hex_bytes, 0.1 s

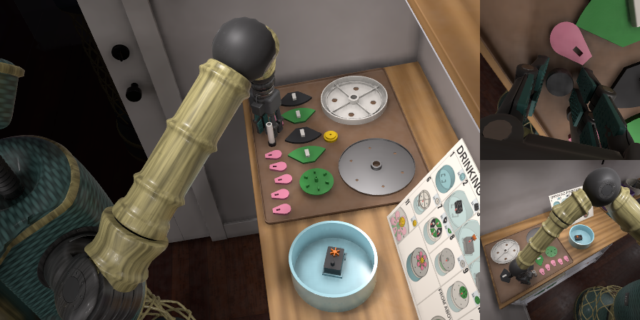R -93 1119 1131, 0 100 0, 82 0 -58, 39. Base. Camera 1142, -12 74 66, 99 16 0

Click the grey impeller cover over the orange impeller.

800800800800800800FF4800800800
